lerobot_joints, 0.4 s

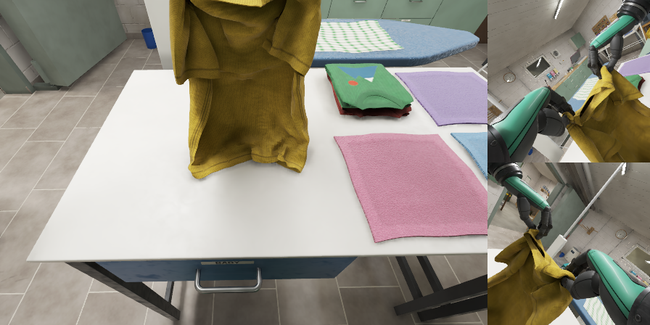R joints 110 58 -75 114 79 -49 29, 540 -79 1199, 39 30 -87, 69 53 49, 0, tips 18 44 122, 22 59 126, 4 58 125, -13 52 122, -27 54 109. L joints 80 46 -38 114 67 -68 22, 541 82 1202, 40 -30 -87, -69 52 -50, 0, tips 8 -52 118, 20 -55 125, 4 -62 126, -13 -53 122, -28 -54 109. Torso joints 235. Base. Head 0 42. Camera 140 0 1282, 65 0 -76, 0 -100 0
{"right_j1.pos": 109.7, "right_j2.pos": 57.9, "right_j3.pos": -75.0, "right_j4.pos": 113.8, "right_j5.pos": 79.1, "right_j6.pos": -48.6, "right_j7.pos": 28.5, "right_grip.pos": 0, "right_thumb_x.pos": 17.7, "right_thumb_y.pos": 44.5, "right_thumb_z.pos": 122.2, "right_index_x.pos": 22.4, "right_index_y.pos": 59.3, "right_index_z.pos": 126.0, "right_middle_x.pos": 4.0, "right_middle_y.pos": 58.1, "right_middle_z.pos": 125.2, "right_ring_x.pos": -13.0, "right_ring_y.pos": 52.0, "right_ring_z.pos": 121.7, "right_little_x.pos": -27.3, "right_little_y.pos": 54.1, "right_little_z.pos": 109.0, "left_j1.pos": 79.5, "left_j2.pos": 45.5, "left_j3.pos": -38.3, "left_j4.pos": 113.8, "left_j5.pos": 66.6, "left_j6.pos": -68.1, "left_j7.pos": 21.8, "left_grip.pos": 0, "left_thumb_x.pos": 8.5, "left_thumb_y.pos": -52.0, "left_thumb_z.pos": 118.1, "left_index_x.pos": 20.5, "left_index_y.pos": -55.2, "left_index_z.pos": 124.9, "left_middle_x.pos": 4.0, "left_middle_y.pos": -62.0, "left_middle_z.pos": 126.5, "left_ring_x.pos": -12.8, "left_ring_y.pos": -52.7, "left_ring_z.pos": 121.9, "left_little_x.pos": -28.0, "left_little_y.pos": -54.5, "left_little_z.pos": 109.4, "t1.pos": 235.2, "forward.pos": 0.0, "left.pos": 0.0, "turn_left.pos": 0.0, "pan.pos": -0.1, "tilt.pos": 42.0}

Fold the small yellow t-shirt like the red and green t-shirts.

{"right_j1.pos": 112.5, "right_j2.pos": 58.5, "right_j3.pos": -71.6, "right_j4.pos": 112.9, "right_j5.pos": 83.8, "right_j6.pos": -50.8, "right_j7.pos": 26.2, "right_grip.pos": 0, "right_thumb_x.pos": 20.4, "right_thumb_y.pos": 75.4, "right_thumb_z.pos": 104.0, "right_index_x.pos": 19.7, "right_index_y.pos": 37.1, "right_index_z.pos": 116.4, "right_middle_x.pos": 4.7, "right_middle_y.pos": 47.7, "right_middle_z.pos": 120.3, "right_ring_x.pos": -12.9, "right_ring_y.pos": 52.1, "right_ring_z.pos": 121.3, "right_little_x.pos": -27.2, "right_little_y.pos": 54.0, "right_little_z.pos": 109.0, "left_j1.pos": 83.3, "left_j2.pos": 45.2, "left_j3.pos": -35.4, "left_j4.pos": 113.0, "left_j5.pos": 70.3, "left_j6.pos": -70.3, "left_j7.pos": 21.1, "left_grip.pos": 0, "left_thumb_x.pos": 18.8, "left_thumb_y.pos": -73.9, "left_thumb_z.pos": 105.3, "left_index_x.pos": 19.5, "left_index_y.pos": -36.5, "left_index_z.pos": 116.1, "left_middle_x.pos": 4.9, "left_middle_y.pos": -48.4, "left_middle_z.pos": 120.1, "left_ring_x.pos": -12.8, "left_ring_y.pos": -52.4, "left_ring_z.pos": 121.8, "left_little_x.pos": -28.0, "left_little_y.pos": -54.4, "left_little_z.pos": 109.5, "t1.pos": 236.1, "forward.pos": 0.0, "left.pos": -0.1, "turn_left.pos": 0.0, "pan.pos": -0.1, "tilt.pos": 42.0}
